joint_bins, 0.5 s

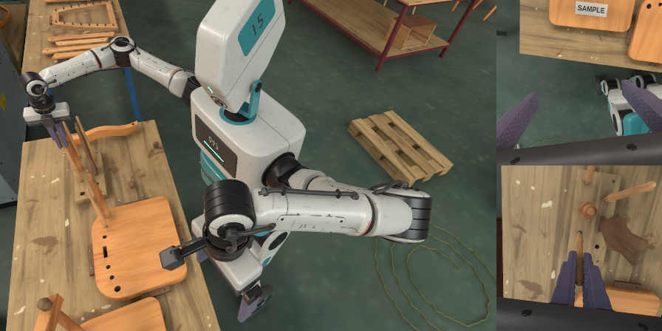R joints 114 69 -120 77 -81 85 -68, 470 -516 257, 0 -1 -100, -96 28 0, 9. L joints -8 131 34 100 135 -101 30, 355 335 519, 0 0 -100, 0 -100 0, 128. Torso joints 394. Base. Camera 498 508 1111, -47 -48 -74, -78 62 9

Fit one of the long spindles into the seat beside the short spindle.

133 110 133 150 134 132 167 0 128 128 128 129 128 129 128 255 129 128 128 128
